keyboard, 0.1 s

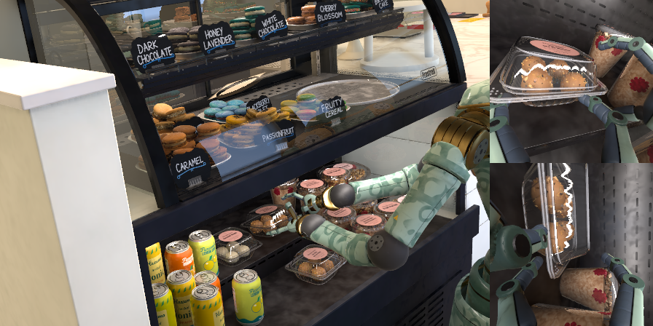R 55 699 1537, -84 35 41, -26 -93 25, 62, tips 0 -37 96, 0 37 96. L 44 711 1487, -37 29 88, 87 -24 44, 65, tips 0 13 95, 0 -63 87. Camera 1342, -3 33 94, 99 10 0

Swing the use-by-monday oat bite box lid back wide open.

R> x15 L> x16
